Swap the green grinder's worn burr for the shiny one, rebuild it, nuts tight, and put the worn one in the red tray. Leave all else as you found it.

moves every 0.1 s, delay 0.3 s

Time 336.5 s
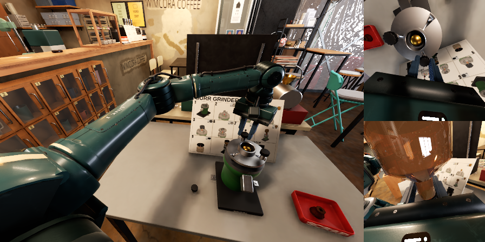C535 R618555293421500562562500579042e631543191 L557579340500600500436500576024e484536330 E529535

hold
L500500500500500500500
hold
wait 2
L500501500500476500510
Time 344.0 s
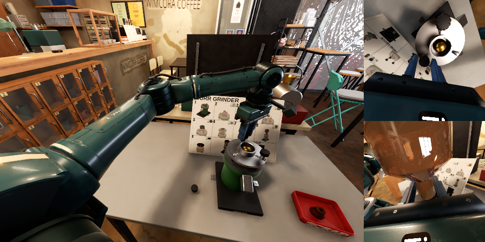C535 R618556293421500562562500579042e630543191 L557580340500600500420500440033e484537330 E529535

L500499500500446500500
L500500500499446500500e500497499
L500500500499445500500
L500499500500445500500
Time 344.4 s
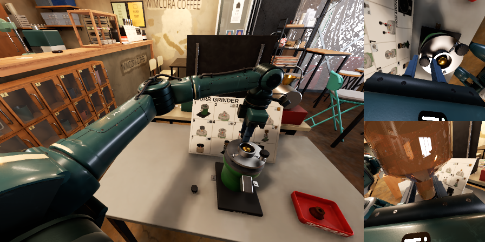C535 R618556293421500562562500579042e631543191 L557581340500600501490501400033e484537330 E529535

L500499499500446500500
L499501499500446500500
L499501500500445500500e499498501
L500500501500445500500
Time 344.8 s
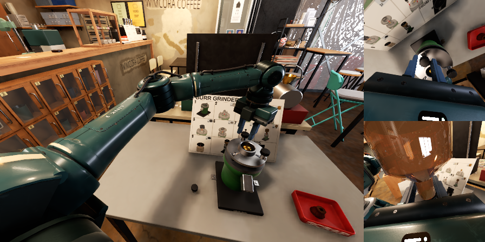C535 R618555293421500562562500579042e630543190 L557579340500600500567500426033e484535329 E529535

L500500500500446500500
L500500499500446500500e500497499
L500499500500445500500
L500499500500445500500
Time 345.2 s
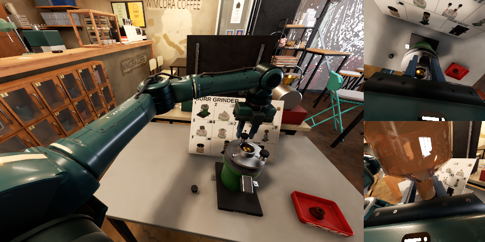C535 R618556293421500562562500579042e631543191 L557581340500600500600500500033e484536330 E529535

L500499500500446500500
L500500500500450500482e499496500
L500500500500474500500
L500500500500503500500
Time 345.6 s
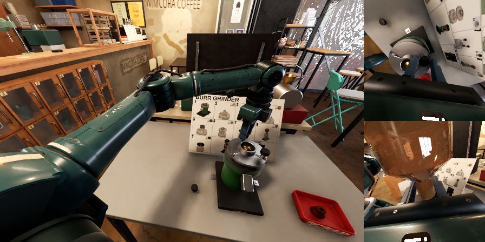C535 R618555293421500562562500579042e630543190 L557579340499600500568500574033e484534329 E529535

L500500500500529499500
L500500500500546499500
L500500500500552500500
L500500500501553500500e500500500
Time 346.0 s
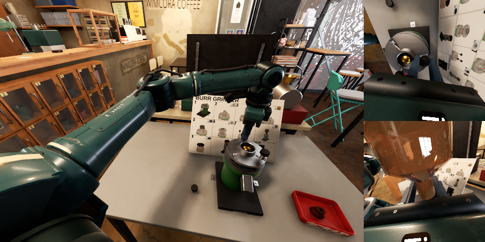C535 R618555293421500562562500579042e630543191 L557579340500600500549500587024e484534329 E529535

L500500500500554500500
L500500500500554500500
L500500500500553500500
L500500500500553500500e499500500
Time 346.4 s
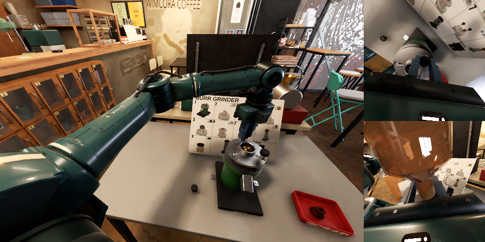C535 R618555293421500562562500579042e630543190 L557580340500600500596500526024e484535329 E529535

L500500500500554500500
L500500500500554500500
L500500500500553500500e499500500
L500500500500553500500
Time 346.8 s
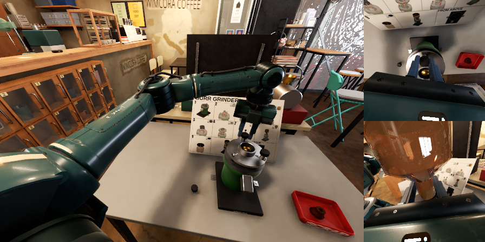C535 R618556293421500562562500579042e630543191 L557580340500600500590500457024e484536329 E529535

L500500500500554500500
L500500500500554500500
L500500500500553500500e499499500
L500500500500553500500
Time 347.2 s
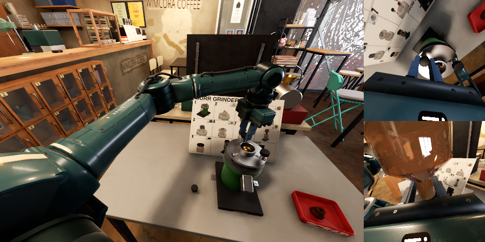C535 R618556293421500562562500579042e630543191 L557580340500600500520500402024e484536329 E529535

L500500500500554500500
L500500500500554500500
L500500500500554500500e500499500
L500500500500554500500
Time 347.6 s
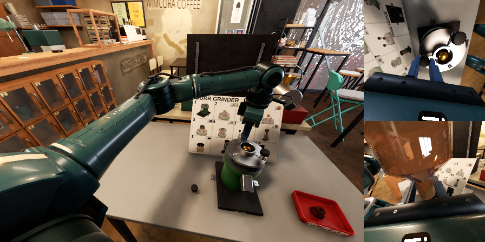C535 R618555293421500562562500579042e630543191 L557580340500600500443500418024e484536330 E529535

L500500500500553500500
L500500500500553500500
L500500500500554500500e500499500
L500500500500554500500
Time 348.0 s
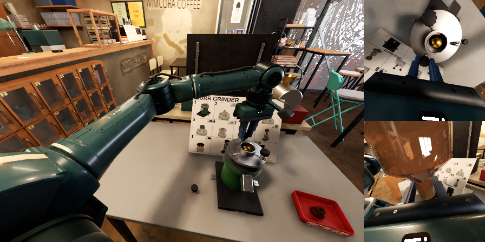C535 R618555293421500562562500579042e630543191 L557579340500600500401500486024e484537330 E529535

L500500500500553500500
L500500500500549500500
L500500500500531500500
L500500500500511500500
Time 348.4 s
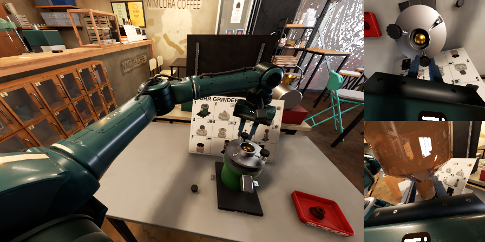C535 R618556293421500562562500579042e630543191 L557580340500600500422500563024e484538330 E529535

hold
hold
L500500500500477500510e500497500
L500500500500454500509
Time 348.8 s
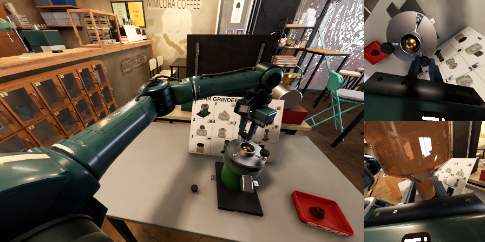C535 R618556293421500562562500579042e630543191 L557580340500600500451500587024e484538330 E529535

L500500500500446500500
L499501500500445500500e500497500
L500500500500445500500
L500499500500446500500
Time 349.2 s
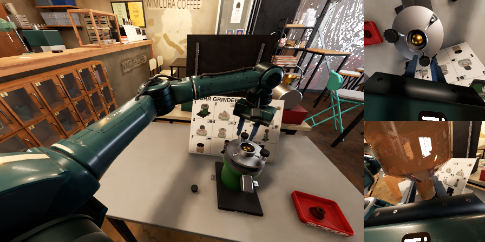C535 R618556293421500562562500579042e630543191 L557580340500600500418500557033e484538330 E529535

L500499500500446500500
L499500500499446500500e499498500
L500500500499445500500
L500500500500445500500
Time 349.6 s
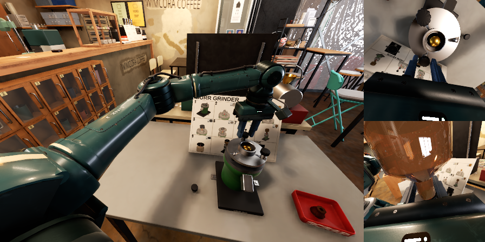C535 R618555293421500562562500579042e630543190 L557579340500600500402500478033e484536330 E529535

L500500500500446501500
L500500500500446500500e500497500
L500500500500445500500
L499500500500445500500
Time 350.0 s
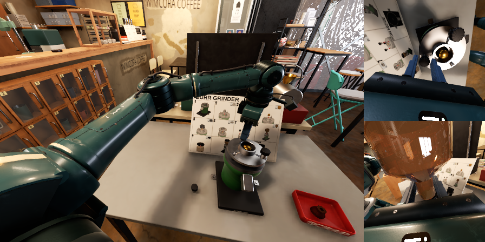C535 R618554293421500562562500579042e630543190 L557579340500600500451500413033e484536330 E529535

L500501500500446500500
L500500500500446500500e500498500
L500499499499446500500
L500499500500445500500
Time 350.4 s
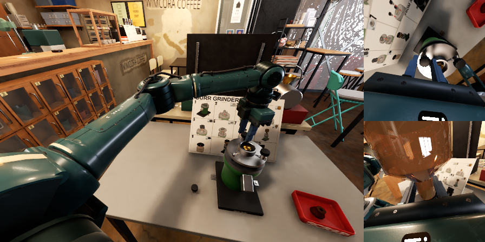C535 R618555293421500562562500579042e630543190 L557579340500600500531500405033e484536330 E529535

L500501500500445500500e499499500
L500500500500446500500
L499499500500446500500e499497500
L500500500500445500500
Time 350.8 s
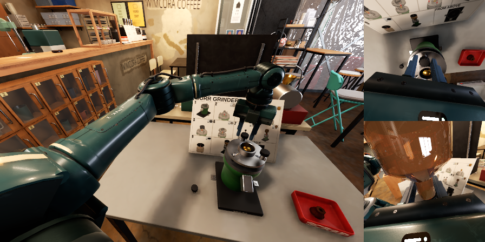C535 R618556293421500562562500579042e630543191 L557580340500600500591500459033e484536329 E529535

L500500500500445500500
L500500500500446500500e499498500
L500500500500446500500
L500500500500450500482
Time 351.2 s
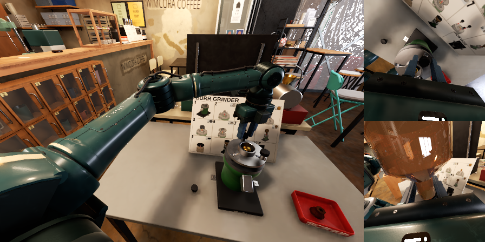C535 R618556293421500562562500579042e630543191 L557580340500600500592500540033e484535329 E529535

L500500500500474500500
L500500500500503500500
L500500500500529499500e498497500
L500500500500546499500
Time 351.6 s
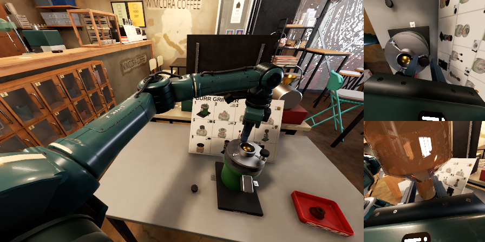C535 R618556293421500562562500579042e630543191 L557580340500600500540501591028e484536329 E529535

L500500500501552500500
L500500500501553500500
L500500500500554500500
L500500500500554499500e499499501
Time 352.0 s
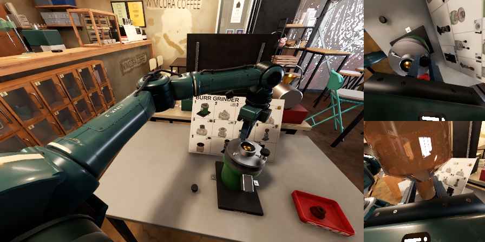C535 R618555293421500562562500579042e630543190 L557579340500600499578501562024e484534329 E529535

L500500500500554499500
L500500500500554500500
L500500500500553500500
L500500500500553500500
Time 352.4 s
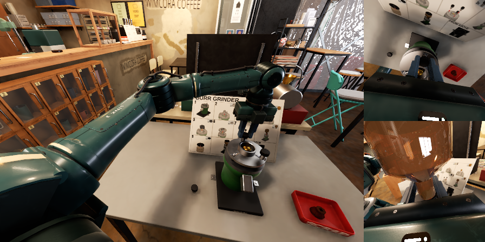C535 R618555293421500562562500579042e630543190 L557580340500600500599500485024e484536329 E529535

L500500500500554500500e499499500
L499500500500554500500
L499500500500553500500
L499500500500553500500
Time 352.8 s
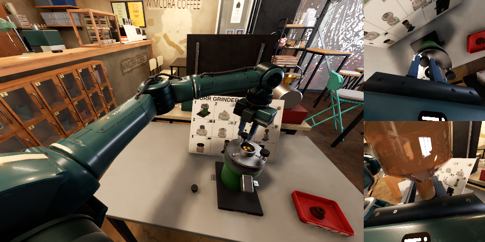C535 R618556293421500562562500579042e630543191 L557580340500600500557501418024e484537329 E529535

L500500500500554500500e500500500
L500500500500554500500
L499500500500553500500
L499500500500553500500
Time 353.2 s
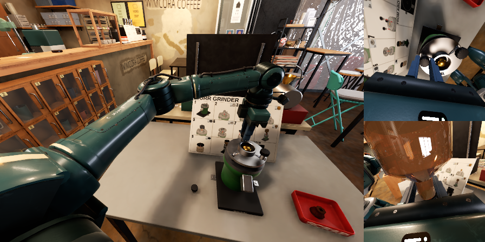C535 R618555293421500562562500579042e630543191 L557580340500600500479500402024e484537330 E529535

L499500500500554500500e499497500
L500500501500554500500
L500500501500553500500
L500500501500553500500
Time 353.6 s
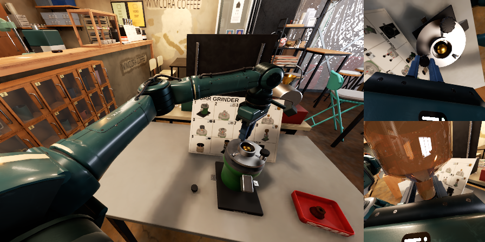C535 R618556293421500562562500579042e630543191 L557580340500600500414500448024e484538330 E529535

L500500501500553500500
L500500501501553500500e500498500
L500500501501554500500
L500500501500550500500
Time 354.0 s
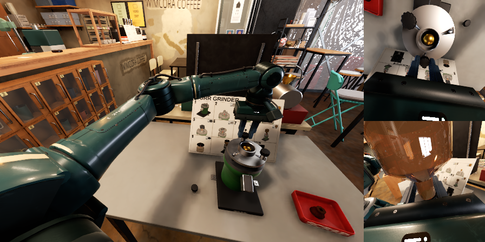C535 R618555293421500562562500579042e630543191 L557580340500600500404500527024e484537330 E529535

L500500501500531500500
hold
hold
hold
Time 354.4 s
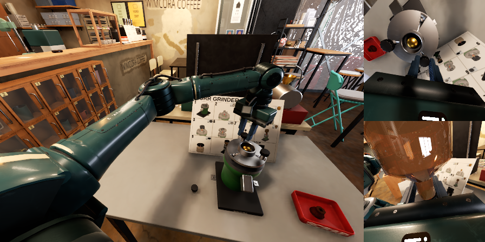C535 R618555293421500562562500579042e630543191 L557580340500600500448500585024e484538330 E529535

L500500500500477500510
L500500500500454500509e499496500
L500500500500446500500
L500499500501445500500
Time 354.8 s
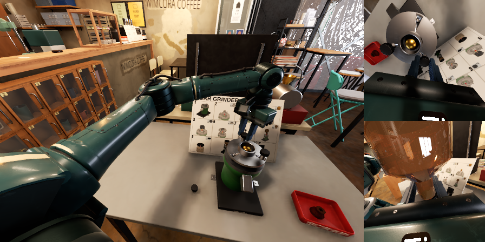C535 R618555293421500562562500579042e630543191 L557580340500600500447500585024e484538330 E529535

L500500500500445500500
L500500500500445500500
L500500500500446500500e500497500
L500500499500446500500
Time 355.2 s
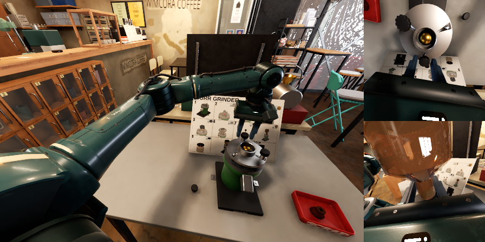C535 R618555293421500562562500579042e630543191 L557580340500600500402500520033e484537330 E529535

L500500500500445500500
L500500500499445500500e500500500
L500500500499446500500
L499500500500446500500
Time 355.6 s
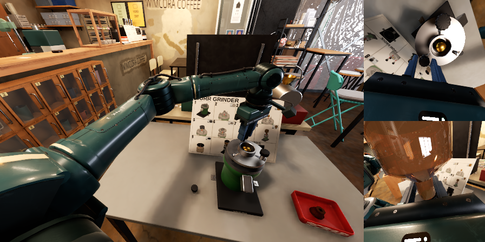C535 R618556293421500562562500579042e630543191 L557580340500600500420500441033e484537330 E529535

L500500500500445500500e500498500
L500500500500445500500
L500500500500446500500
L500500500500446500500e500496499
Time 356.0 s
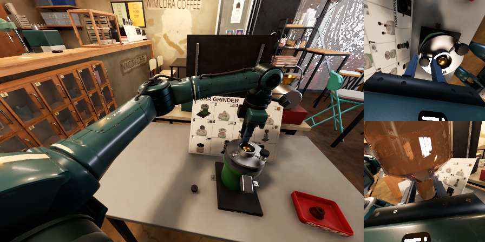C535 R618556293421500562562500579042e630543191 L557581340500600500490500401033e484538330 E529535

L500500500499445500500
L500499500499445500500
L500499499500446500500
L500500500500446500500e500497500
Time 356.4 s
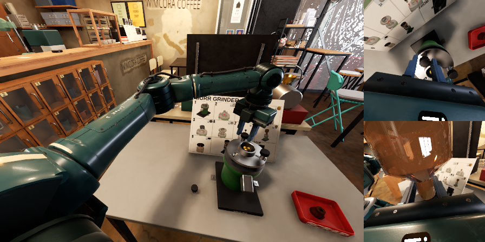C535 R618555293421500562562500579042e630542191 L557580340500600500567500425033e484536330 E529535

L500500500500445500500
L499500500500445500500
L499500500500446500500
L500500500500445500500e500498500
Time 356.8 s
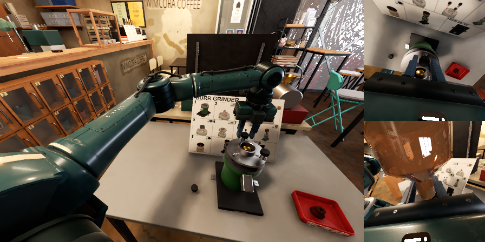C535 R618555293421500562562500579042e630543190 L557580340500600500600500499033e484535329 E529535

L500500500500445500500
L500500500500450500482
L500500500500475500500
L500500500500503500500
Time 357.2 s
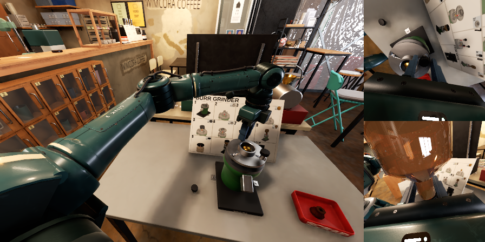C535 R618556293421500562562500579042e630543190 L557580340500600500568500574033e484536329 E529535

L500500500500528500500e499499500
L500500500500545500500
L500500500500552500500
L500500500500553499500e499499500
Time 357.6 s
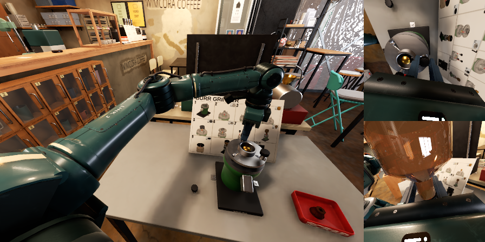C535 R618556293421500562562500579042e630543191 L557580340500600500550500587024e484536329 E529535

L500500500500553500500
L500500500500553500500
L500500499500553500500
L500500499500552500500
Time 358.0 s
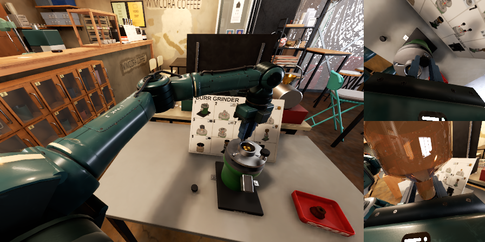C535 R618555293421500562562500579042e630542191 L557579340500600500596500527024e484534329 E529535

L500500499500553500500e499498500
L499500500500553500500
L499500500500553500500
L499500500500553500500
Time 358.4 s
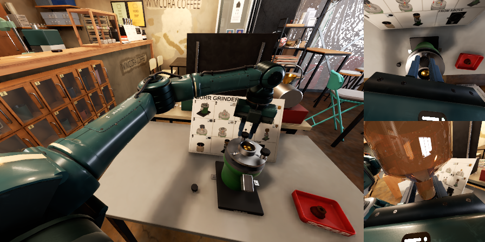C535 R618555293421500562562500579042e630543190 L557579340500600500586500449024e484536329 E529535

L499500500500553500500
L499500500500552500500e499499501
L499500500500552500500
L499500500500553500500
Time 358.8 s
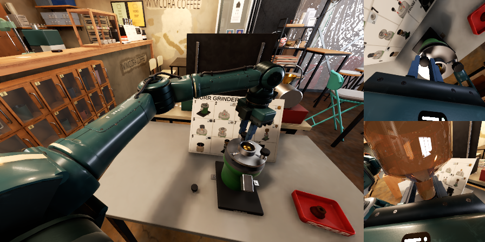C535 R618555293421500562562500579042e630543190 L557579340500600500523500403024e484536330 E529535

L499500500500553500500
L499500501500550500500
L499500501500539500500e500498500
L499500501500527500500
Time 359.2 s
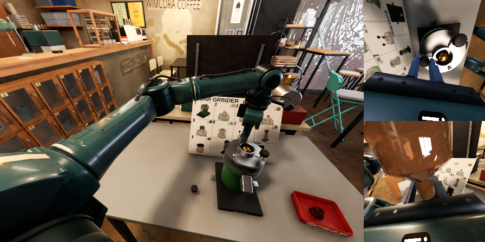C535 R618556293421500562562500579042e630543191 L557581340500600500446500416024e484538330 E529535

L499500501500521500500
L499500501501520500500
L499500501501519500500
L500500501500519500500
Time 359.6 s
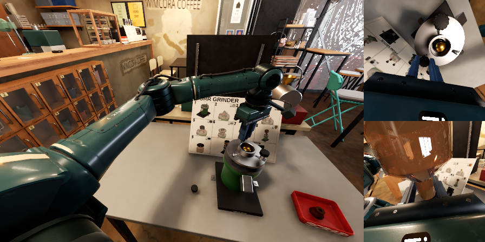C535 R618556293421500562562500579042e630543191 L557581340500600500410500456024e484538330 E529535

L500500501500520500500
L500500501501520500500
L500500501501520500500
L500500501500519500500
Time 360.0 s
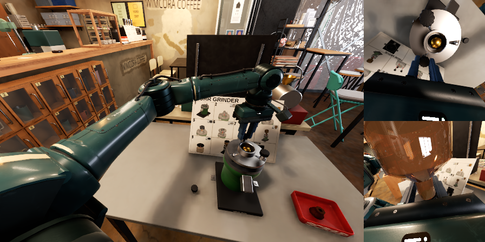C535 R618556293421500562562500579042e631543191 L557581340500600499401500484024e484538330 E529535

L500500500500498500500
hold
hold
hold
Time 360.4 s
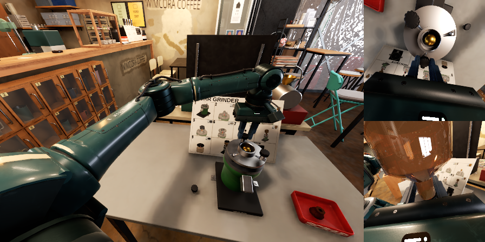C535 R618556293421500562562500579042e630543191 L557581340500600500400500510024e484539330 E529535

hold
L500500500500506500500
L500500500500513500500
L500500500500517500500
L500500500500517500500
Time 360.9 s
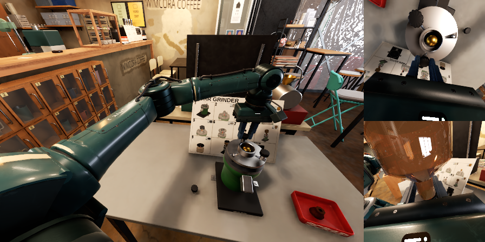C535 R618556293421500562562500579042e630543191 L557581340500600500400500503024e484539330 E529535

L500500500500516500500
L500500500500514500500
L500500500500509500500
hold
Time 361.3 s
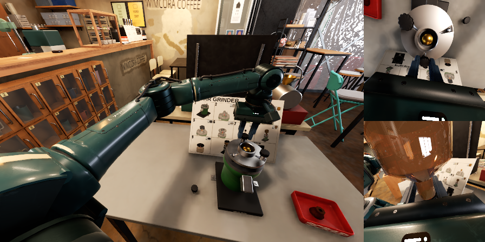C535 R618556293421500562562500579042e631543191 L557581340500600500403500526024e484539330 E529535

hold
L500500500500501500512
hold
hold
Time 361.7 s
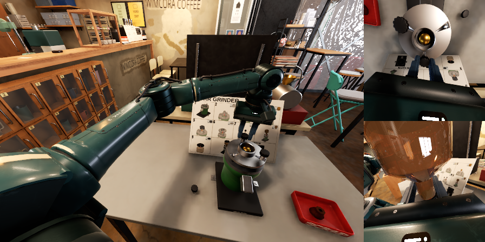C535 R618556293421500562562500579042e630543191 L557581340500600500406500535024e484539330 E529535

hold
hold
hold
L500492500
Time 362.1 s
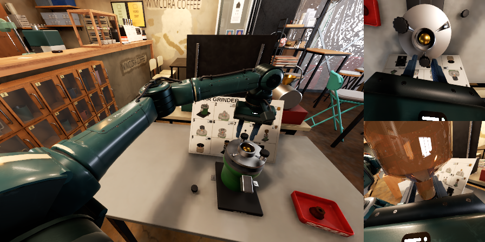C535 R618556293421500562562500579042e630543191 L557581340500600500407500536036e484539330 E529535

L498484499500499500517
L491482495501495500500
L482485491501490500500e482492507
L471491485500484500500e471494510
L462496481499478499500
